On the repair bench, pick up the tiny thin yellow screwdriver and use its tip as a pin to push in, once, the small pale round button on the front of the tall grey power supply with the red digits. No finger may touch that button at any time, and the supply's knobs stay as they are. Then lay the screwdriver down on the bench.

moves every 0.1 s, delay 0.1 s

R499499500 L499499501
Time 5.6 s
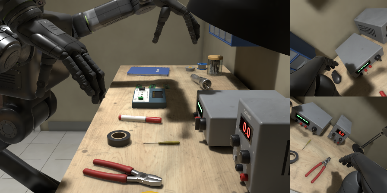C519 R463542374500600500599500485096t515488623i521606624m504606625r487607622l472604602e385542348 L521529459500600500401500515096t515512623i521394624m504394625r487393622l472396602e495500540

R499499500m500498500
Ri498500500m500481499r500489501l500498501
Ri496500500m500456485r500458494l502476507
R499499501i495500500m502446462r502437467l506446496 L499499501
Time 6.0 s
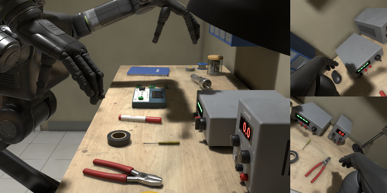C519 R463542373500600500599500485096t515488623i520606624m504593625r487598623l472602604e385542347 L521529459500600500401500515096t515512623i521394624m504394625r487393622l472396602e495500540

Rm502461457r503451448l507440468
Ri498500500m502484470r502479458l505464455
Rl501490466
Rm500499494
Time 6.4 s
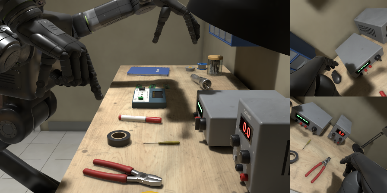C519 R463542374500600500599500485071t515488623i516605624m506544579r490539572l479538569e385542347 L521529459500600500401500515096t515512623i521394624m504394625r487393622l472396602e495500540

R499499501m500500496r500500498l500502495
Rr500500498l500501497
R500500501r500500498l501500498
R500501500501499500500r500500498
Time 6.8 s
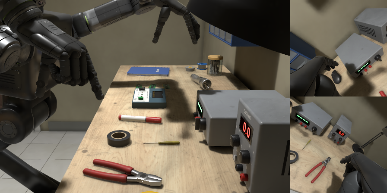C519 R463542374500600500599500485072t515488623i515606624m506544575r490539569l478539560e385542347 L521529459500600500401500515096t515512623i521394624m504394625r487393622l472396602e495500540

R501503500502498500500
R502504500503498500500e503505501
R503506500503497500500r500501499e505508501
R505507500504497500500e507510501
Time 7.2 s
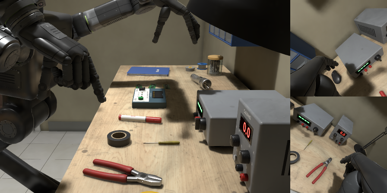C519 R464544374500600503599501488072t515488623i515606624m506544575r490539567l479539560e385543348 L521529459500600500401500515096t515512623i521394624m504394625r487393622l472396602e495500540

R506508501505496501500e506511500
R508508502505495500500e508510501
R509510504505494500500e508512501
R511511505506493500500e510513501
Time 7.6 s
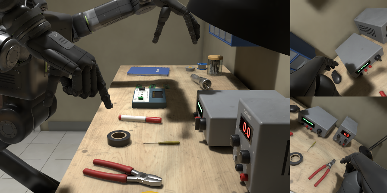C519 R468547374498600510600502494072t515488623i515606624m506544575r490540567l479539560e387548348 L521529459500600500401500515096t515512623i521394624m504394625r487393622l472396602e495500540

R513513507507492500500e514514502
R516513509506491500500e515514501
R517512512506490499500e518513502
R518512514506489499500e520513502
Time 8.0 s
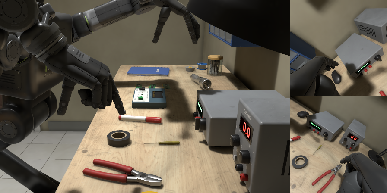C519 R474553377496598518600503506072t515488623i515606624m506544575r490540567l479539560e392553349 L521529459500600500401500515096t515512623i521394624m504394625r487393622l472396602e495500540

R520511517505488499500e522511502
R521510519505488499500e523510502
R522509521504487498500e526508503
R522509523503487498500e528507503
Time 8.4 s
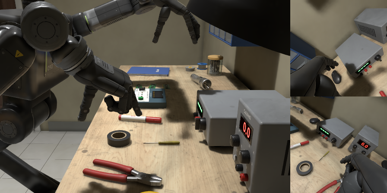C519 R482558385493597525597501523072t515488623i515606624m506544575r490540567l479539560e401558350 L521529459500600500401500515096t515512623i521394624m504394625r487393622l472396602e495500540

R522507525502487498500
R520506525502487499500e529502504
R519505525501487499500e528499504
R518505525500487498500e527497504
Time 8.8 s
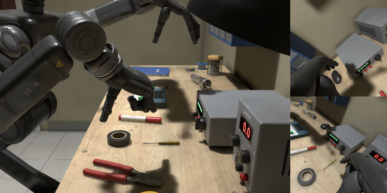C519 R491561394490596526591498542072t515488623i515606624m506544575r490540567l479539560e413559351 L521529459500600500401500515096t515512623i521394624m504394625r487393622l472396602e495500540

R517504524499488498500e526496504
R516503522498489498500e525494504
R514502520497490498500e523493504
R511502518497491499500e521492504
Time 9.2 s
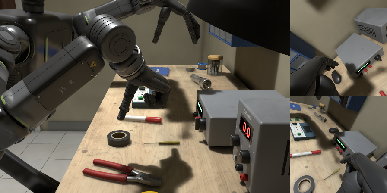C519 R499563404488597522582498557072t515488623i515606624m506544575r490540567l479539560e423557352 L521529459500600500401500515096t515512623i521394624m504394625r487393622l472396602e495500540

R510501516497492499500e519493504
R508500514498493499500e516493503
R507500511498495499500e512493502
R505500508498496499500e510494502
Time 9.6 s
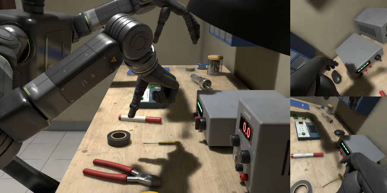C519 R503564410486598517576499565072t515488623i515606624m506544575r490540567l479539560e431554354 L521529459500600500401500515096t515512623i521394624m504394625r487393622l472396602e495500540

R503500506498497499500e508496502
R501500504499498499500e505498502
R500499502e503499501
hold
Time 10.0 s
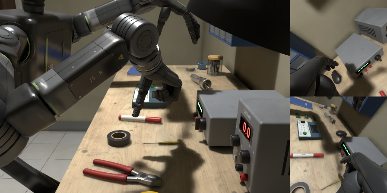C519 R504564412487598514573500568072t515488623i515606624m506544575r490540567l479539560e434552354 L521529459500600500401500515096t515512623i521394624m504394625r487393622l472396602e495500540

hold
hold
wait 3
R498499501
hold
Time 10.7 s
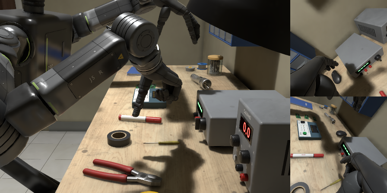C519 R504564412487598514573500568072t515488623i515606624m506544575r490540567l479539560e434552354 L521529459500600500401500515096t515512623i521394624m504394625r487393622l472396602e495500540

hold
hold
R502502500t500506502i500495502
R504507500t500511502i500489502
R507513500t500511501i500489501
